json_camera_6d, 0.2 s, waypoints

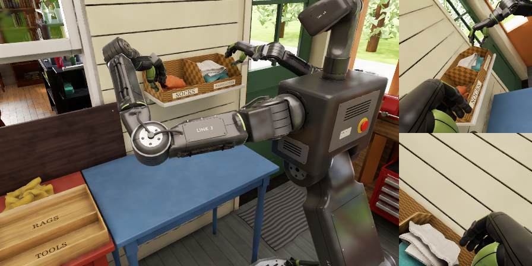R 143 -343 1272, -55 38 75, -53 -85 4, 28, tips 15 25 124, 21 68 125, 4 69 126, -12 69 122, -28 71 109. L -141 -172 956, 17 65 74, -37 74 -56, 28, tips 15 -25 124, 21 -68 125, 4 -69 125, -12 -69 122, -28 -71 109. Base. Camera 1536, -2 -89 -46
{"right": {"position": [0.143, -0.343, 1.272], "rotation": [-0.648, 0.377, -0.662, -0.531, -0.846, 0.038], "gripper": 0.028, "thumb": [0.015, 0.025, 0.124], "index": [0.021, 0.068, 0.125], "middle": [0.004, 0.069, 0.126], "ring": [-0.012, 0.069, 0.122], "little": [-0.028, 0.071, 0.109]}, "left": {"position": [-0.141, -0.172, 0.956], "rotation": [0.911, 0.178, -0.373, -0.374, 0.736, -0.564], "gripper": 0.028, "thumb": [0.015, -0.025, 0.124], "index": [0.021, -0.068, 0.125], "middle": [0.004, -0.069, 0.125], "ring": [-0.012, -0.069, 0.122], "little": [-0.028, -0.071, 0.109]}, "base": [0.000, 0.000, 0.000]}

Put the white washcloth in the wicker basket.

{"right": {"position": [0.132, -0.336, 1.279], "rotation": [-0.718, 0.340, -0.607, -0.458, -0.888, 0.044], "gripper": 0.029, "thumb": [0.015, 0.025, 0.125], "index": [0.021, 0.068, 0.125], "middle": [0.004, 0.069, 0.125], "ring": [-0.012, 0.069, 0.122], "little": [-0.028, 0.071, 0.109]}, "left": {"position": [-0.141, -0.172, 0.956], "rotation": [0.911, 0.178, -0.372, -0.374, 0.736, -0.564], "gripper": 0.028, "thumb": [0.015, -0.025, 0.124], "index": [0.021, -0.069, 0.125], "middle": [0.004, -0.070, 0.125], "ring": [-0.012, -0.069, 0.122], "little": [-0.027, -0.070, 0.109]}, "base": [0.000, 0.000, 0.000]}
